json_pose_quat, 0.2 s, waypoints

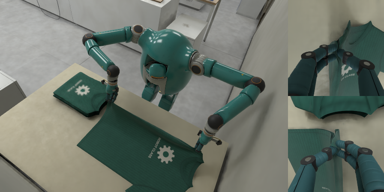R 445 -118 127, 17 2 -98, -98 -10 -17, 0, tips 0 -5 145, 12 7 146, -12 7 146. L 380 488 128, 17 2 -99, 98 10 17, 0, tips 0 11 146, 12 -6 147, -12 -6 146. Base. Camera 975 443 1098, -55 -33 -76, -60 80 9
{"right": {"position": [0.445, -0.118, 0.127], "rotation": [0.064, -0.738, 0.669, -0.059], "gripper": 0.000, "thumb": [0.000, -0.005, 0.145], "index": [0.012, 0.007, 0.146], "middle": [-0.012, 0.007, 0.146]}, "left": {"position": [0.380, 0.488, 0.128], "rotation": [0.056, 0.666, 0.741, 0.063], "gripper": 0.000, "thumb": [0.000, 0.011, 0.146], "index": [0.012, -0.006, 0.147], "middle": [-0.012, -0.006, 0.146]}, "base": [0.000, 0.000, 0.000]}

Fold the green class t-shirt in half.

{"right": {"position": [0.427, -0.120, 0.110], "rotation": [0.055, -0.739, 0.669, -0.055], "thumb": [0.000, 0.026, 0.123], "index": [0.012, -0.017, 0.132], "middle": [-0.012, -0.018, 0.132]}, "left": {"position": [0.362, 0.485, 0.111], "rotation": [0.054, 0.666, 0.742, 0.056], "thumb": [0.000, -0.022, 0.124], "index": [0.012, 0.020, 0.131], "middle": [-0.012, 0.018, 0.132]}}
